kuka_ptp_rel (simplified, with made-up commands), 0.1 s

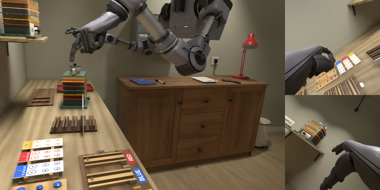R joints 2 48 107 47 -12 0, 606 -430 342, 81 16 -57, 55 14 82, 96, tips 15 -12 123, 26 105 124, 5 106 125, -11 40 66, -27 38 60. L joints 36 28 99 28 -97 4, 592 425 320, 0 0 -100, -100 0 0, 0, tips 32 -78 94, 26 -110 121, 5 -40 64, -11 -38 59, -27 -36 54. Torso joints 579. Base. Camera 687 1096 396, -34 -91 -26, -94 34 5

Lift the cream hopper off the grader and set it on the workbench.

R: PTP_REL {A1 2.90, A2 -0.04, A3 0.48, A4 4.00, A5 -6.43, A6 -1.39}
L: PTP_REL {A1 0.02, A2 0.07, A3 -0.03, A4 0.05, A5 0.01, A6 -0.02}
